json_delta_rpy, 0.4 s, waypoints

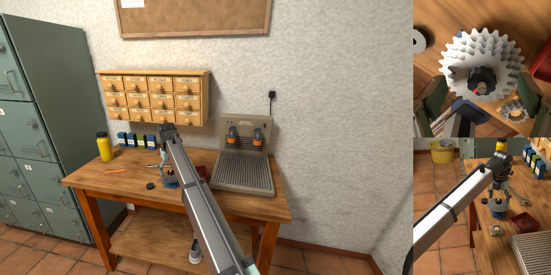R 733 533 83, 0 0 -100, 71 -71 0, 84. Base. Camera 45 190 606, 89 20 -41, 22 -98 0

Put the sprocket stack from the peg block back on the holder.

{"arm": {"position": {"x": -33.5, "y": -79.2, "z": 30.0}, "rotation": {"roll": 5.0, "pitch": -8.1, "yaw": -0.3}}, "base": {"forward": -0.6, "left": 0.1, "turn_left": 0.0}}
